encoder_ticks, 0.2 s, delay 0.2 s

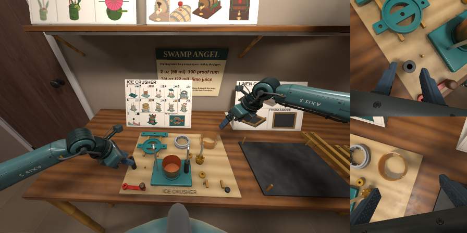R joints 97 52 -100 93 -90 64 12, 558 -245 184, 30 18 -94, 49 -87 -1, 105. L joints 37 63 -51 123 -116 65 6, 421 206 93, 33 -34 -88, -72 -70 0, 41. Torso joints 410. Base. Camera 116 2 552, 80 2 -61, 2 -100 0
3148,2640,906,3104,1029,2782,2184,105,2465,2769,1470,3451,725,2786,2119,41,410,0,0,2048

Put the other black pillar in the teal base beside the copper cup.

3148,2640,906,3104,1029,2781,2184,105,2454,2736,1453,3422,689,2775,2118,41,410,0,0,2048
